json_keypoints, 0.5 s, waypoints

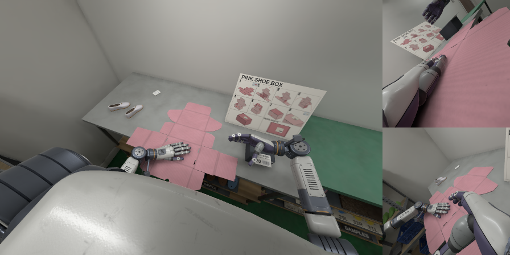R 410 -90 1013, -69 68 -23, 71 70 -7, 96, tips 15 -23 117, 22 116 118, 4 117 119, -13 117 115, -28 114 95. L 353 209 796, 30 -34 -89, -51 73 -45, 29, tips 55 -104 74, 26 -144 96, 4 -153 101, -18 -145 98, -39 -121 88. Base. Head 21 56. Camera 117 25 1531, 53 20 -83, 35 -94 0
{"right": {"points": [493.0, -171.4, 1040.9, 368.4, -130.1, 1017.3, 451.0, -49.0, 1008.9], "thumb": [14.8, -22.8, 116.9], "index": [21.6, 116.2, 118.0], "middle": [4.3, 116.7, 119.1], "ring": [-12.6, 117.3, 115.3], "little": [-28.2, 114.0, 95.1]}, "left": {"points": [317.0, 249.5, 903.1, 340.2, 226.6, 784.9, 365.5, 190.4, 807.3], "thumb": [55.0, -104.2, 73.8], "index": [26.4, -144.2, 96.3], "middle": [4.5, -153.1, 101.2], "ring": [-17.6, -144.6, 97.7], "little": [-39.4, -121.1, 87.7]}, "base": [0.0, 0.0, 0.000], "head": [0.359, 0.971]}

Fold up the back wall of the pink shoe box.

{"right": {"thumb": [14.8, -23.0, 116.9], "index": [21.7, 115.4, 117.9], "middle": [4.1, 116.3, 119.0], "ring": [-12.7, 117.1, 115.4], "little": [-27.7, 114.0, 95.3]}, "left": {"points": [301.1, 249.1, 884.4, 364.9, 226.7, 782.2, 380.8, 190.0, 812.4], "thumb": [56.0, -104.2, 74.7], "index": [27.1, -145.1, 94.4], "middle": [4.5, -153.1, 102.3], "ring": [-17.5, -144.3, 97.9], "little": [-40.3, -122.7, 85.1]}}
